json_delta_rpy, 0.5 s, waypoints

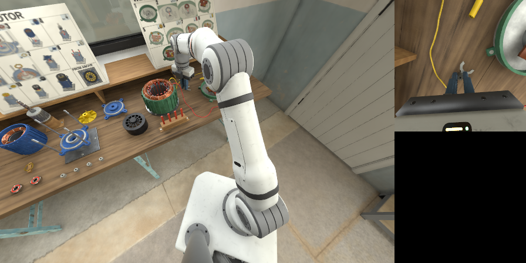R 564 419 818, 0 -1 -100, -25 -97 1, 13. Camera -10 170 1316, 51 16 -84, 29 -96 0

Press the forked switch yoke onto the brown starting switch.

{"arm": {"position": {"x": -1.9, "y": -11.0, "z": 30.0}, "rotation": {"roll": 2.0, "pitch": -5.2, "yaw": 7.7}, "grip": 0.00}}
